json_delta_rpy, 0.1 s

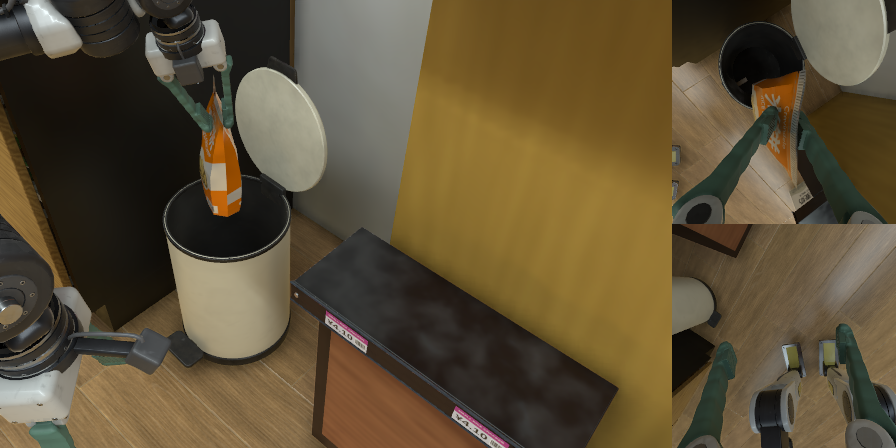R 353 34 593, 10 10 -99, 0 -99 -10, 124. L 430 522 617, 20 23 -95, 98 5 21, 16. Camera 527 -262 1142, 9 72 -69, 100 -7 6

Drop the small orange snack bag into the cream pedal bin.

{"left": {"position": {"x": -6.2, "y": 13.2, "z": -17.3}, "rotation": {"roll": 0.1, "pitch": 0.0, "yaw": 2.6}, "grip": 0.12}}
